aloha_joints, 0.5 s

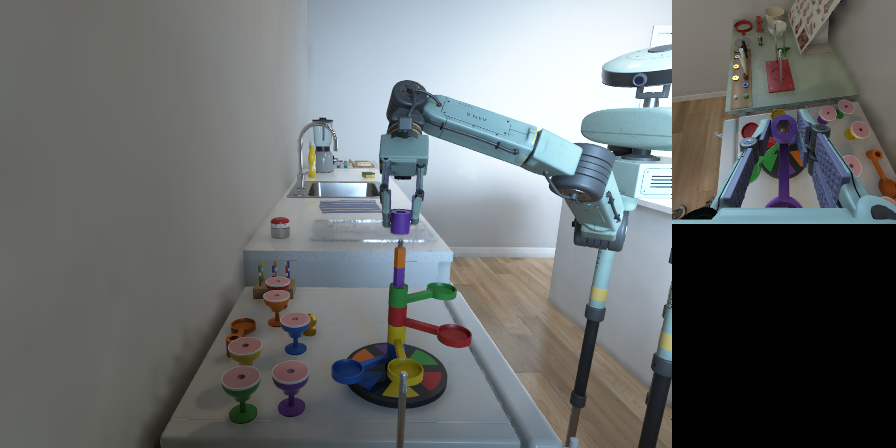R joints -54 118 83 61 115 105 -79, 807 366 1142, 12 69 -71, 98 -17 0, 32. Torso joints 602. Base. Camera 920 1034 1292, -1 -97 -25, -100 1 0
[-0.945, 2.054, 1.453, 1.069, 1.999, 1.825, -1.370, 0.27, 0.602, 0.000, 0.000, 0.000]

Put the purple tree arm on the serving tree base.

[-0.844, 2.047, 1.525, 0.897, 2.039, 1.866, -1.399, 0.16, 0.602, 0.000, 0.000, 0.000]
